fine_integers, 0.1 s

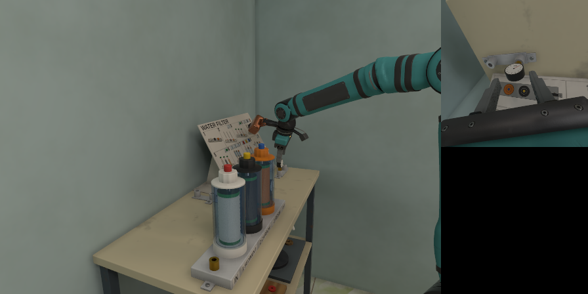R 695 -238 96, 27 -27 -92, -21 92 -33, 53. Camera 119 827 421, 64 -74 -23, -76 -65 -3
69454,-23799,9619,-3656,28404,-4459,5266

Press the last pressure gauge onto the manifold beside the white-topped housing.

70026,-24344,7431,-3656,28416,-4453,5266
